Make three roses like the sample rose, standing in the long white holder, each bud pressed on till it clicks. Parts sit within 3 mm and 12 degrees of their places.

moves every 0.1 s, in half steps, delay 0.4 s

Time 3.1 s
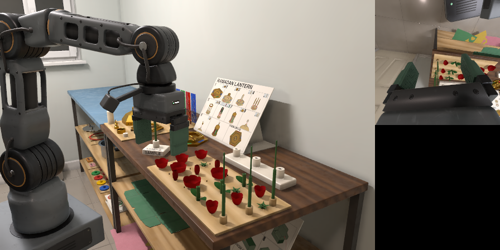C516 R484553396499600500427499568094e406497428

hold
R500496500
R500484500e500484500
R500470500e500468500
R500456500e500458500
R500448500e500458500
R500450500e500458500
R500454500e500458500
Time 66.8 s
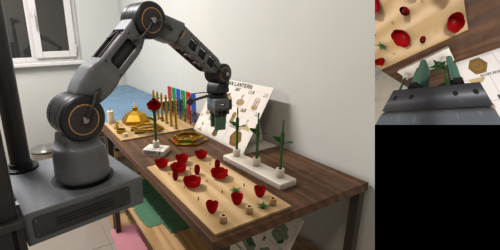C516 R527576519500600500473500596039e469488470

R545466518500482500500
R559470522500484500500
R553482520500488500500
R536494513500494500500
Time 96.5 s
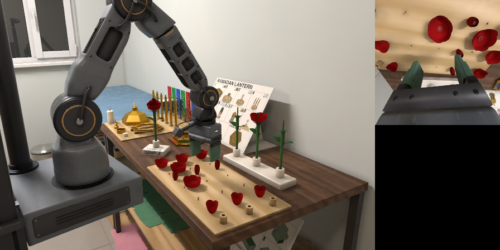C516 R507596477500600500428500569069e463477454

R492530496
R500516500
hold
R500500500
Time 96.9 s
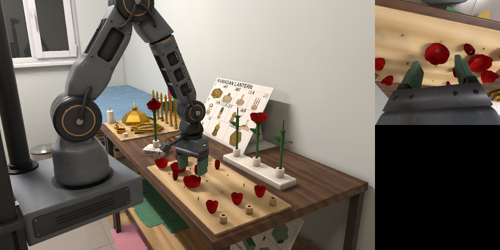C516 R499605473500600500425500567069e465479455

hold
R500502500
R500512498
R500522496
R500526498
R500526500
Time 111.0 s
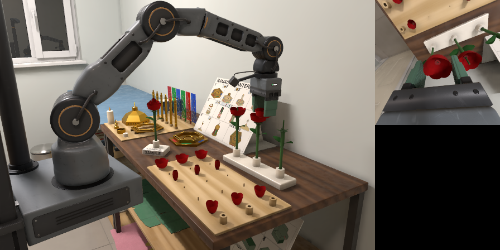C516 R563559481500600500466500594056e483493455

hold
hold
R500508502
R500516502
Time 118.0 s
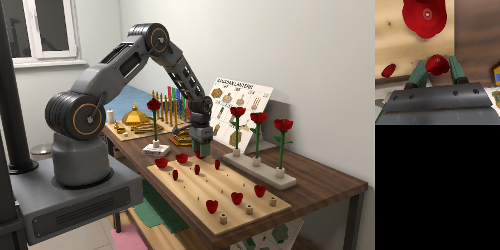C516 R510610530500600500452500588049e470501485

R524404497
R534402495
R540406496500498500500
R544408494500496500500
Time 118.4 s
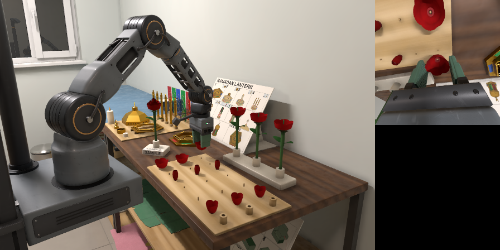C516 R511597530500600500452500588049e467494480

R546408494
R548408494498498500500
R548412492
R558428492500498500500
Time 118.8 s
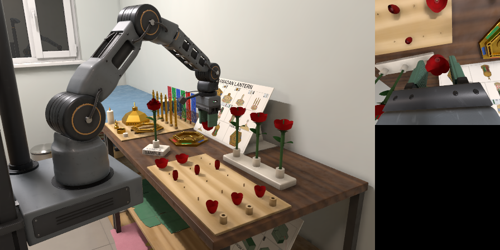C516 R519576529500600501451499587049e466488475

R568446491
R572472491500498500500
R566492491
R546508494
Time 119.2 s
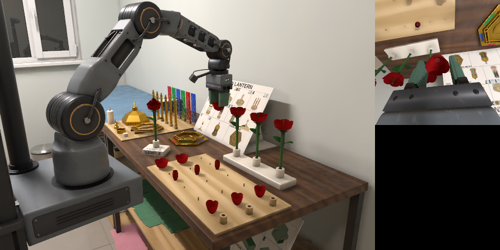C516 R530558528500600500449500586049e468489473

R524512497
R508510500
R502504500
hold
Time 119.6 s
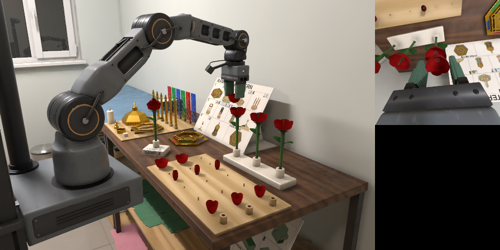C516 R543555526499600500449499586049e477497474

hold
R500506502
R500514502
R500520502
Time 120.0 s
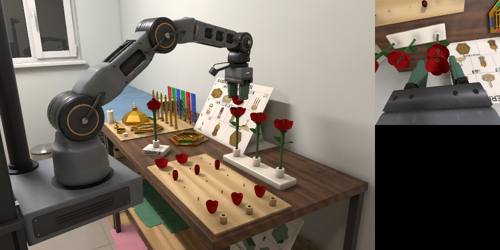C516 R544556526500600500449500586049e477498474

R500520500
R500524500
R500528500
R500526500
R500520500
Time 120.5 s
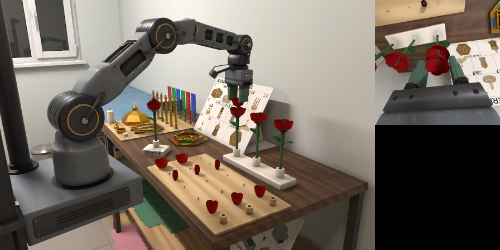C516 R544559526500600500449500586049e478499475

R500512500
hold
hold
R500500500500498500511
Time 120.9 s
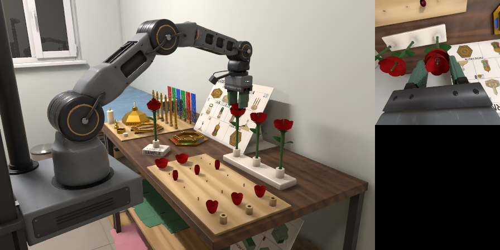C516 R544564526500600500449500586049e478499475

hold
hold
hold
hold
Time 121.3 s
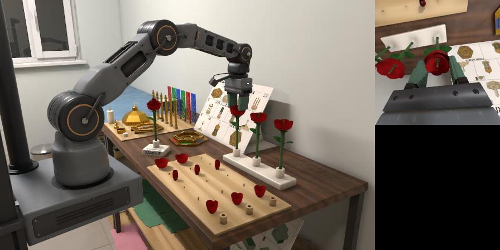C516 R544565526500600500449500586049e478500475

hold
R498488500
R490480498
R470480497500502500500
R448488494500502500503
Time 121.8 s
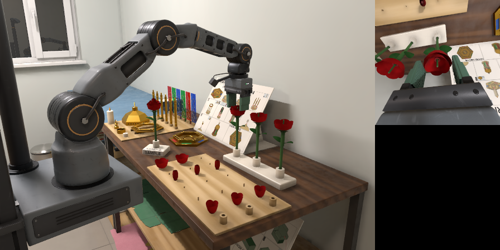C516 R544565526500600500448500585060e478500475

R424502493500502500500
R410520490500502500500
R410544490500504500500
R420562493
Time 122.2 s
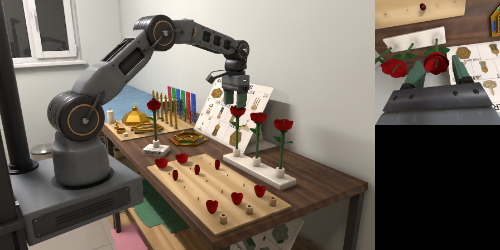C516 R538562525500600500449500586060e474494473

R426572493500504502500
R428576493500504502500
R428576493500504500500
R428576493500504500500
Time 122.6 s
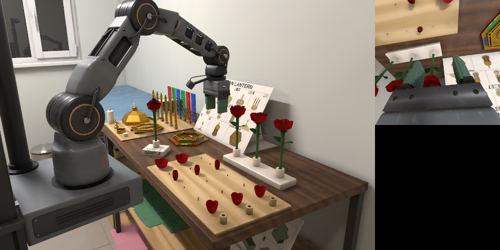C516 R520570524500600500451500587063e464485471

R426576493
R430576493500502500500
R440572494500502500500
R452566494500502502500
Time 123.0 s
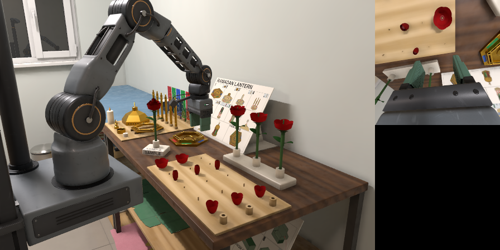C516 R505586522500600500453500588063e460484473

R472552497500502502500
R490534500
R498516500
hold
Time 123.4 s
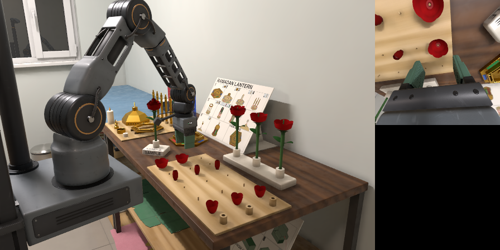C516 R492602521500600500455500589063e459486478

hold
hold
R502508500
R504518498
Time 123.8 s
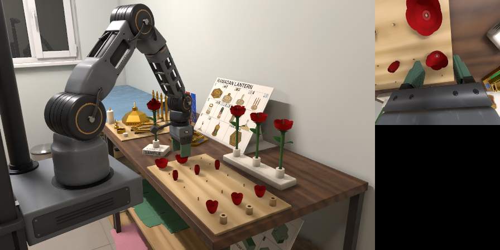C516 R490606521500600500455500589063e460488480

R504524498
R502520500
R500512500
hold
hold
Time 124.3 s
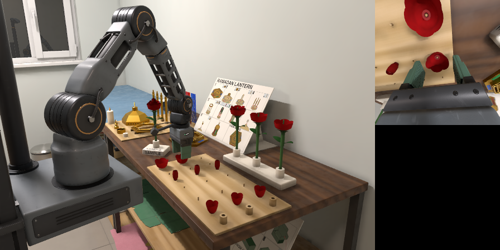C516 R491609520500600500455500589063e461490481

R500500500500500500483
hold
hold
hold
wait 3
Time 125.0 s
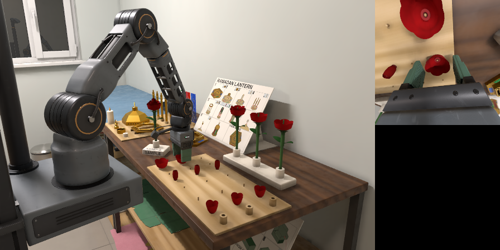C516 R491611520500600500455500589063e462491482

hold
hold
R500500500500500500495
hold
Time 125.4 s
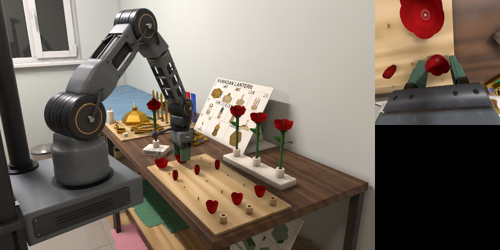C516 R491611520500600500455500589049e462491482

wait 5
R500488498
R504474498
R516462495
R532454491
R553440486500498500500
R567428483
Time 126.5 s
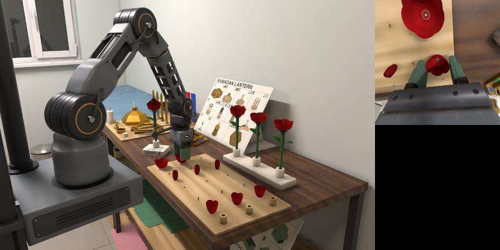C516 R491608520500600500455500589049e461490481

R573420479
R575418479
R575420479500498498500
R575420481
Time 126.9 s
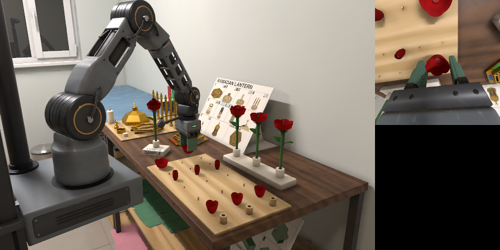C516 R501596518500600500454500589049e462485474

R573420481498498500500
R575420481498498500500
R579426479500498500500
R583432477500498500500
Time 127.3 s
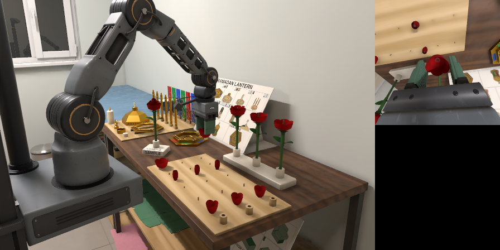C516 R517579513500600501454499589049e463482467

R591444476
R595458474
R595474474
R587486477500498498500
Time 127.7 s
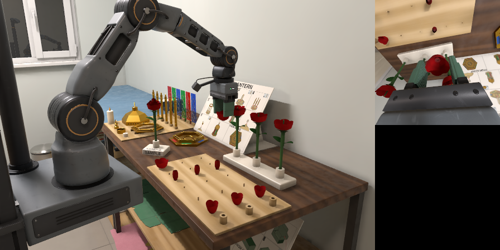C516 R534563509500600500452499588049e468484464

R565494485
R540498490
R518500495
R506502498500500500500
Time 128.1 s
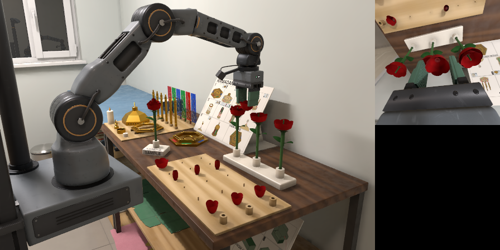C516 R553556503500600500451500587049e479493464

R500502502
hold
hold
hold
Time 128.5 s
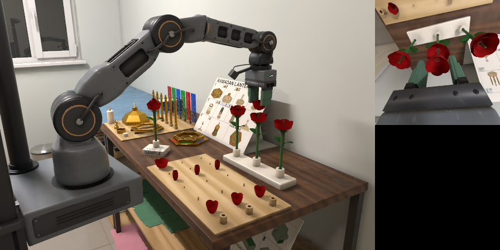C516 R559556502500600500451500587049e483497464

R500510500
R498520500
R498528500
R500532500
R502532500
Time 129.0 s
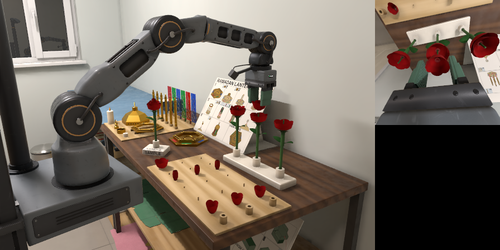C516 R559557502500600500451500587049e483497464

R500528500
R500516500
hold
hold
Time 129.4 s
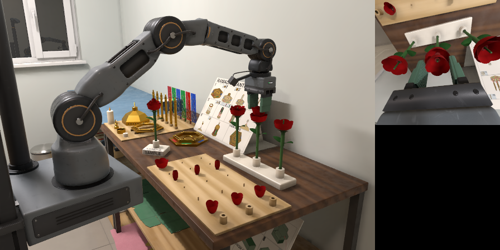C516 R558563502500600500451500587049e484499465

hold
R500500500500500500511
hold
hold
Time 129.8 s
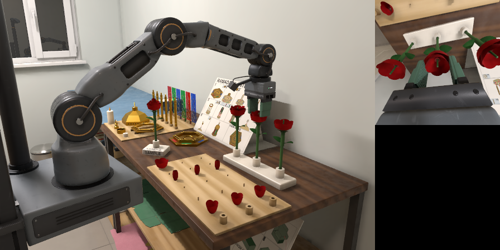C516 R558565502500600500451500587049e484499465

hold
hold
hold
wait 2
R500486500
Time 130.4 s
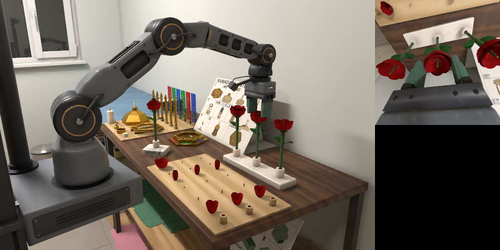C516 R558565502500600500451500587060e484499465

R496472500
R482464501
R464468503500500500503
R436490505
R414518509
R402540510
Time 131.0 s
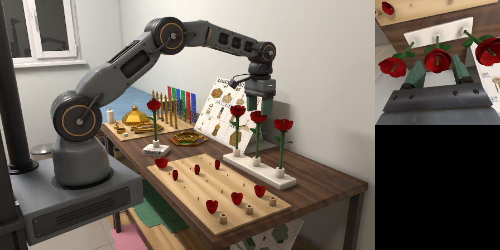C516 R558562502500600500451500587060e482497464

R400552510
R400556510
R400556510
R402554510
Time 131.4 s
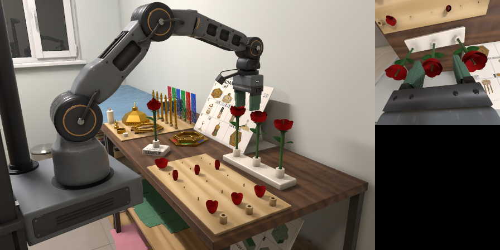C516 R543562504500600500451500587063e472486463

R402554510
R400556510500502502500
R400556510
R402554510
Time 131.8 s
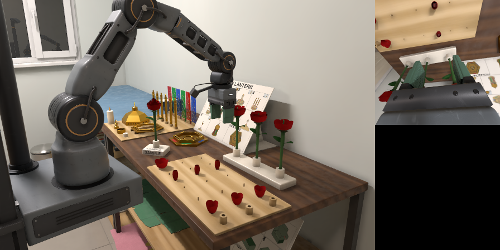C516 R522574506500600500451500587063e462480463

R402554508
R400556508
R402556510
R412556511
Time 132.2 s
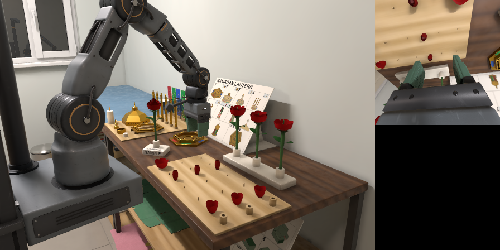C516 R501585508500600500452500588063e455478465

R428556507
R456546504
R482534501
R498518500
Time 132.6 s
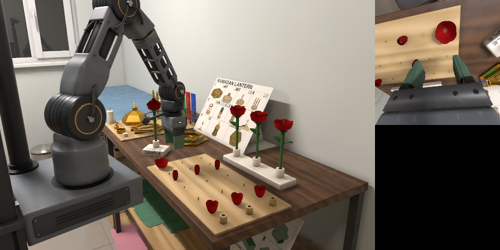C516 R480597510500600500452500588063e451479471

R500506500
hold
R500500500
R502502500
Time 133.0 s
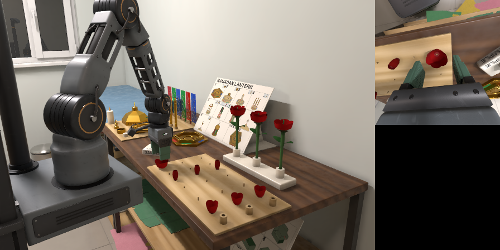C516 R472606511500600500452500588063e451482476

R502510500
R502518498
R502522498
R502518498
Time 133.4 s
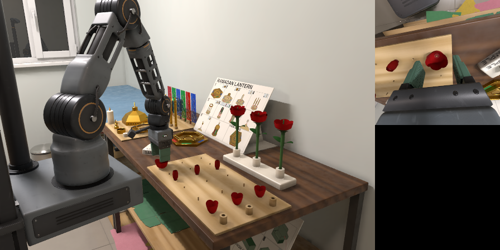C516 R472606511500600500452500588063e451482476

R500512500
hold
R500500500
R500500500502500500483
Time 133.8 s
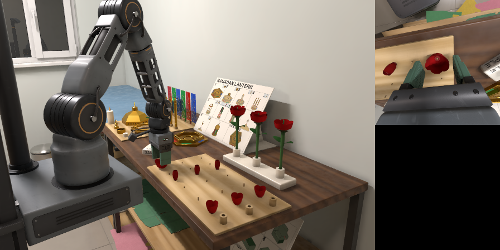C516 R472610510500600500452500588063e453484479

hold
hold
hold
hold
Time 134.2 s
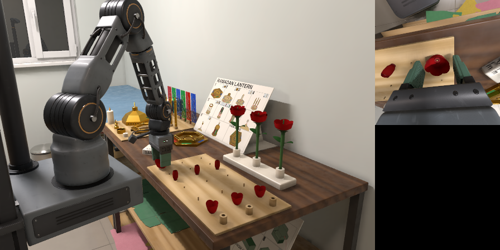C516 R472611510500600500452500588063e453484479

hold
hold
hold
R500488500500500500495
